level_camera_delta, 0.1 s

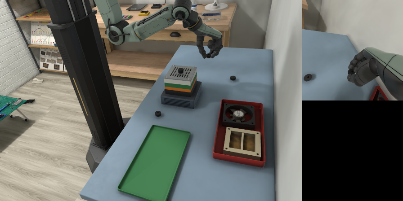R 209 484 966, 1 100 0, 98 -1 21, 14, tips 19 40 148, 31 74 150, 8 72 149, -13 52 67. Camera 623, -7 60 80, 99 12 0

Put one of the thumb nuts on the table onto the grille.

R466468453501475501486t502514496i498491498m499493498r500499500
